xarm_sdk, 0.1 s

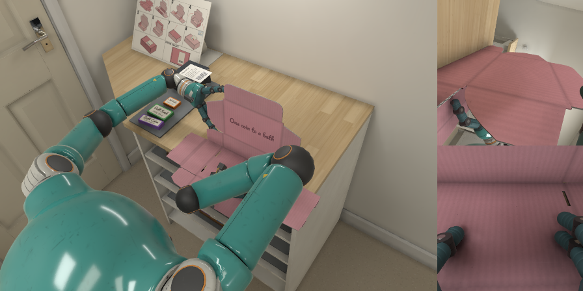R 474 -12 21, 83 -2 -56, 2 -100 8, 101, tips 0 -60 145, 12 58 147, -12 58 147. L 613 145 132, 0 -99 -17, 18 -17 97, 126, tips 0 84 140, 12 -83 141, -12 -89 138. Base. Camera -26 -443 913, 48 47 -74, 62 -78 -10
right.set_servo_cartesian([474.4, -12.2, 20.7, 172.3, -55.6, 7.8])
right.set_gripper_position(679)
right.move_thumb(0.0, -59.8, 145.3)
right.move_index(11.5, 58.2, 146.7)
right.move_middle(-11.5, 57.8, 147.1)
left.set_servo_cartesian([612.6, 145.3, 132.5, 100.1, 10.0, 1.5])
left.set_gripper_position(850)
left.move_thumb(0.0, 84.2, 140.2)
left.move_index(11.5, -82.7, 141.4)
left.move_middle(-11.5, -89.1, 138.3)
base.move(0.0, 0.0, 0.0)

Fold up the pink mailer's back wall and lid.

right.set_servo_cartesian([475.0, -12.9, 21.5, 172.1, -54.3, 8.1])
right.set_gripper_position(689)
right.move_thumb(0.0, -63.9, 144.9)
right.move_index(11.5, 58.7, 146.8)
right.move_middle(-11.5, 53.7, 148.2)
left.set_servo_cartesian([600.9, 204.6, 131.0, 95.8, 7.0, 7.8])
left.move_thumb(0.0, 83.6, 140.0)
left.move_index(11.5, -82.6, 141.1)
left.move_middle(-11.5, -86.9, 138.8)
base.move(0.1, 0.1, 0.0)
